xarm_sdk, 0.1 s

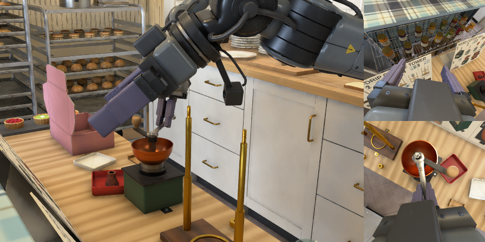R 298 -427 191, 21 37 -90, 87 -50 0, 12. L 454 159 404, 75 -16 -64, -21 -98 0, 94. Base. Camera 469 706 564, -18 -93 -31, -98 19 1
right.set_servo_cartesian([297.6, -426.7, 190.7, -179.8, -25.4, 59.9])
right.set_gripper_position(113)
left.set_servo_cartesian([453.5, 158.7, 404.0, -179.8, -49.9, -12.1])
left.set_gripper_position(850)
base.move(0.0, 0.0, 0.0)

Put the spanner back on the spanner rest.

right.set_servo_cartesian([298.6, -427.8, 207.7, -179.8, -25.4, 60.9])
right.set_gripper_position(0)
left.set_servo_cartesian([453.5, 158.6, 403.9, -179.8, -49.9, -12.2])
base.move(0.1, 0.0, 0.0)
